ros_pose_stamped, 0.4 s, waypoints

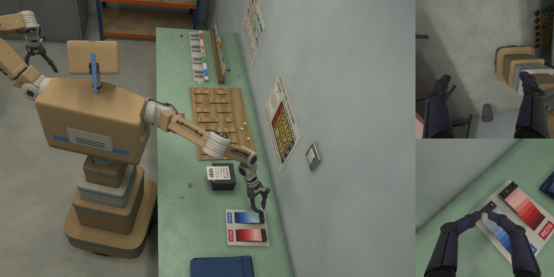R -146 -808 80, -34 -51 -79, -83 56 0, 10, tips 0 -14 146, 0 13 146. L 289 413 235, 0 0 -100, 0 -100 0, 126, tips 0 75 146, 0 -74 147. Base. Camera -938 -458 1528, 62 -2 -79, 16 -98 15
right_pose: {position: {x: -0.1460, y: -0.8077, z: 0.0801}, orientation: {x: 0.441, y: -0.837, z: 0.152, w: 0.286}}
right_gripper: {position: 0.0099}
right_thumb: {thumb_x: 0.0000, thumb_y: -0.0139, thumb_z: 0.1458}
right_index: {index_x: 0.0000, index_y: 0.0126, index_z: 0.1463}
left_pose: {position: {x: 0.2889, y: 0.4129, z: 0.2346}, orientation: {x: 1.000, y: 0.000, z: -0.001, w: 0.000}}
left_gripper: {position: 0.1261}
left_thumb: {thumb_x: 0.0000, thumb_y: 0.0745, thumb_z: 0.1460}
left_index: {index_x: 0.0000, index_y: -0.0741, index_z: 0.1465}
base: {forward: 0.0000, left: 0.0000, turn_left: 0.000}

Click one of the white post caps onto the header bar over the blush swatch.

right_pose: {position: {x: -0.2365, y: -0.8345, z: 0.0777}, orientation: {x: 0.361, y: -0.873, z: 0.126, w: 0.303}}
right_gripper: {position: 0.0000}
right_thumb: {thumb_x: 0.0000, thumb_y: 0.0011, thumb_z: 0.1389}
right_index: {index_x: 0.0000, index_y: -0.0094, index_z: 0.1353}
left_pose: {position: {x: 0.2890, y: 0.4128, z: 0.2348}, orientation: {x: 1.000, y: 0.000, z: -0.001, w: 0.000}}
base: {forward: -0.0001, left: 0.0002, turn_left: 0.000}
